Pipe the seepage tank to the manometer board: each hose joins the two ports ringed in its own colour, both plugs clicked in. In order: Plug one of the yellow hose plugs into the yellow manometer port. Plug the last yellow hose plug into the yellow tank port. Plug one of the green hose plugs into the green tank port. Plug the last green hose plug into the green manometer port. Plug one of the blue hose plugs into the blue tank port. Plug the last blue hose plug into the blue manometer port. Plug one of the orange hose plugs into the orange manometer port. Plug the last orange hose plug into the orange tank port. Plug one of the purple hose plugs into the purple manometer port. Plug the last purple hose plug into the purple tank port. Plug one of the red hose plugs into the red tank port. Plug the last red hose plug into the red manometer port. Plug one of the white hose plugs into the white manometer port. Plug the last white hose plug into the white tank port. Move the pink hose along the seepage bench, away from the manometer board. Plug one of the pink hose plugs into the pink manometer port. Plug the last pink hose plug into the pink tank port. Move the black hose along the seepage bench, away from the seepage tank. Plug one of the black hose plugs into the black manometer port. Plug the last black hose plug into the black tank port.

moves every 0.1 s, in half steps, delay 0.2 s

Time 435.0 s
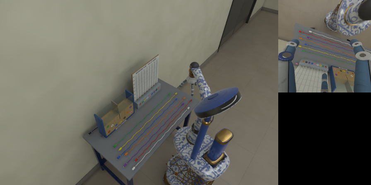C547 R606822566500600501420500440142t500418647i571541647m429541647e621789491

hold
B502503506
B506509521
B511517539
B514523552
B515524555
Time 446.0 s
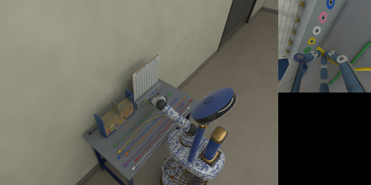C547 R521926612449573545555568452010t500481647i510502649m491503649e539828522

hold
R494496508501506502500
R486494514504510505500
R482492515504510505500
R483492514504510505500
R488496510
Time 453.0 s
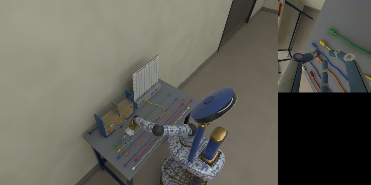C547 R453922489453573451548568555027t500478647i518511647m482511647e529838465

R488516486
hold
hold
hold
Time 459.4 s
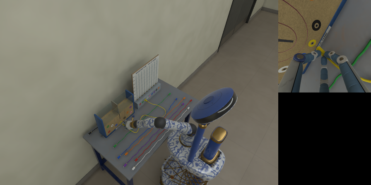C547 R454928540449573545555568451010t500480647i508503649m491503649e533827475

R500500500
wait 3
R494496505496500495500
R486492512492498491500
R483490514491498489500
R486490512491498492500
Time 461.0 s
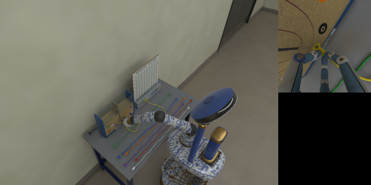C547 R449926544454580539561560448008t500480647i506504648m492504649e533825489

Ri489495494m511495494
hold
hold
R497502503509500511500
R498502501519500520500
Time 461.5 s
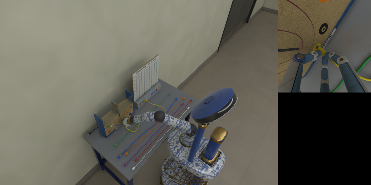C547 R449927544454580539561560448009t500480647i506505649m492505649e533826490

R500502500523500525500
R500500500523500528500
R500500503523500528500
R498498501525502526500e490578404
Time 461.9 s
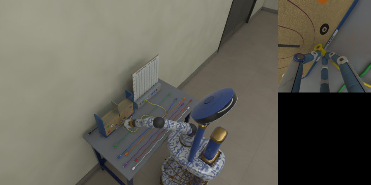C547 R449927544443566549550575457009t500480647i506506649m491505649e530833472

R497500503525502526500
R497500503523500528500
R495500504523500528500
R495500504523500528500
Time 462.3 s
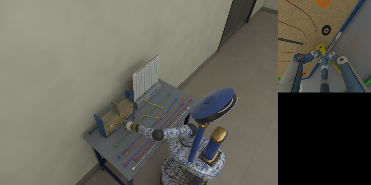C547 R449927543434549557537587468009t500480647i506506648m491505649e529844459

R495500507518500519500
R494498508511500509500
R494496508505500506500
hold
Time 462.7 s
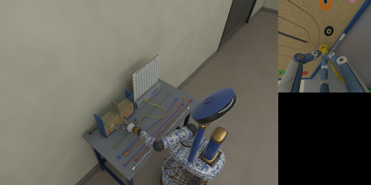C547 R449927543428532562525595480008t500480647i504505647m491504648e530863446

Ri492497496m512498495
hold
hold
R496498514
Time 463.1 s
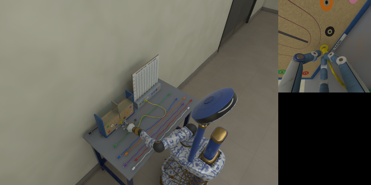C547 R449927543427530562523596481007t500480647i504503647m491502648e530865445

R497496515i493498497
R496496517
hold
R491500511
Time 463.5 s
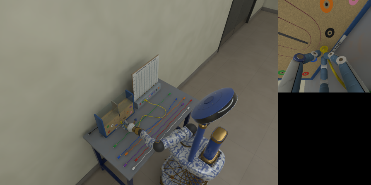C547 R450926544427530562523596481006t500481647i505503647m493502647e530865445

R488500510
R486500512
R486502512
hold
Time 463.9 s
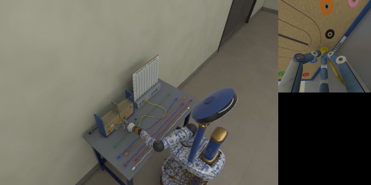C547 R450926544428529562523596481004t500481647i505501647m494501646e530865446

R488502510
R491502508
R495502504
R497502503
hold
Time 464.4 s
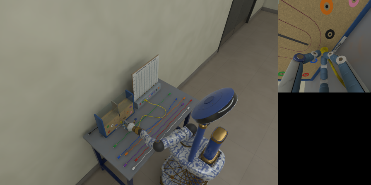C547 R450926544428529562523596481004t500481647i505501647m494501646e530865446

hold
R497500503
R498500501
hold
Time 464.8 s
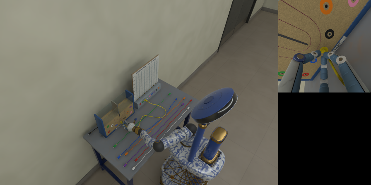C547 R450926544427529562523596482005t500481647i506501647m494501647e530865445

hold
Rt500499500i510507500m491507500
hold
Ri508506499m492506500
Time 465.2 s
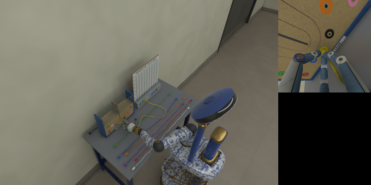C547 R450926544427529562523596482005t500480647i506502648m494501647e530865445

Rm490507500
Rm496503500
Rm499501500
Rm502499500
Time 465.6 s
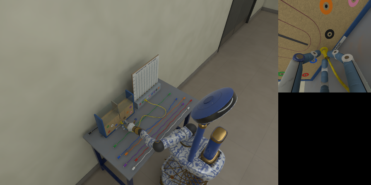C547 R450926545427529562523596482022t500480647i514509647m484510646e530865446

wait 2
R499506496500502500500m501499500
R498512494498502501500
R499508496498502501500
hold
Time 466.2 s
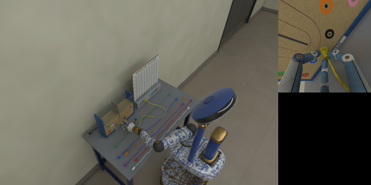C547 R450927544428529563522596481021t500480647i515509646m485509646e530866445

R500500500
hold
Rt500501500i491494499m510494499
Ri486492495m514492495
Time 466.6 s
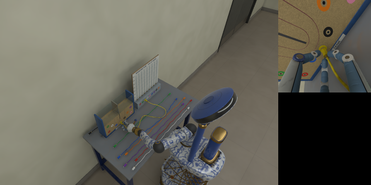C547 R449928543428529563522596481021t500480647i515509646m485509646e531867444

hold
Ri489494494m515492491
Ri484493490m520491488
Ri478492485
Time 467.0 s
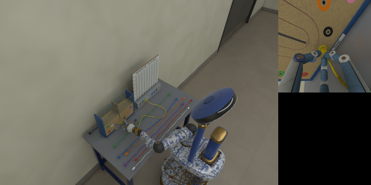C547 R449928543428529563522596481009t500480647i508502645m491502645e531867444

Ri474495482m519494488
Ri472499482
Ri470502481
Ri481502489
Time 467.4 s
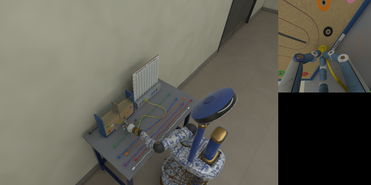C547 R450928543428529563522596481008t500480647i507499644m492498645e531867444

Ri496498498
Ri506493502
Ri507493502
Ri504495501
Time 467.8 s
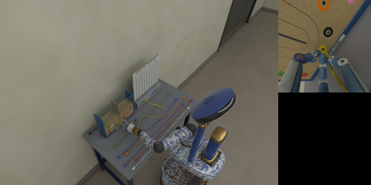C547 R449928544428529563522596481011t500480647i495506640m508491633e530867445

R498500504
R497500505
R495498504i500497499
R498498501
